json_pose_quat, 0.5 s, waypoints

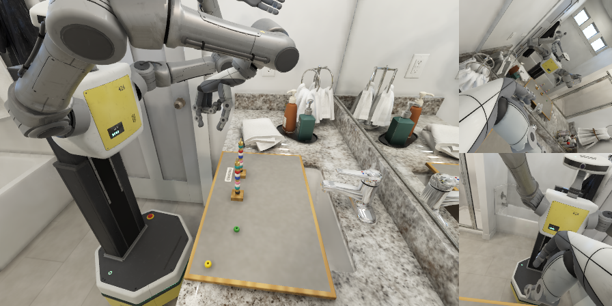R 533 -133 270, -7 -34 -94, -99 14 3, 22, tips 14 24 134, 17 77 135, 6 47 80, -11 43 71. L 609 230 551, 50 -85 -19, -77 -53 35, 104, tips 9 10 133, 25 -112 135, 7 -113 135, -11 -113 131. Base. Camera 717 -609 512, -23 80 -55, 97 26 -2
{"right": {"position": [0.533, -0.133, 0.270], "rotation": [0.140, 0.648, -0.741, 0.105], "gripper": 0.022, "thumb": [0.014, 0.024, 0.134], "index": [0.017, 0.077, 0.135], "middle": [0.006, 0.047, 0.080], "ring": [-0.011, 0.043, 0.071]}, "left": {"position": [0.609, 0.230, 0.551], "rotation": [0.411, 0.729, -0.255, 0.484], "gripper": 0.104, "thumb": [0.009, 0.010, 0.133], "index": [0.025, -0.112, 0.135], "middle": [0.007, -0.113, 0.135], "ring": [-0.011, -0.113, 0.131]}, "base": [0.000, 0.000, 0.000]}

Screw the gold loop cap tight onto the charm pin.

{"done": true}
